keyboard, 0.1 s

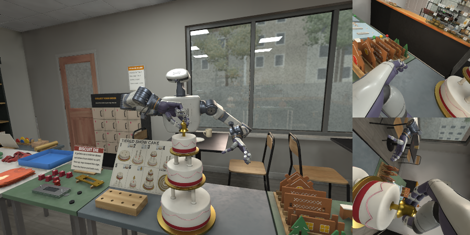R 23 162 770, 51 60 -61, 78 -2 63, 20, tips 15 27 124, 23 63 125, 6 62 125, -10 43 56, -22 42 51. L 303 396 971, -67 57 -48, -58 0 81, 96, tips 15 28 114, 21 -121 114, 4 -122 115, -12 -123 111, -28 -118 91. Base. Camera 588, -1 16 99, 100 4 0

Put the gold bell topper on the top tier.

R> f5 x14
